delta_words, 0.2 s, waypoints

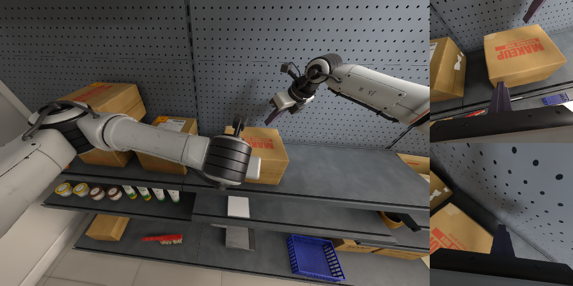R 222 326 504, -19 88 43, 91 0 41, 0. L 49 360 297, 12 79 60, 98 0 -19, 0. Base. Head 5 41. Camera 1371, 0 66 75, 100 0 0

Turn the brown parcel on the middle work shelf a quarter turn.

R down 20 near 10 cw 3 tipleft 1 L left 4 down 2 away 6 open 1 E498495
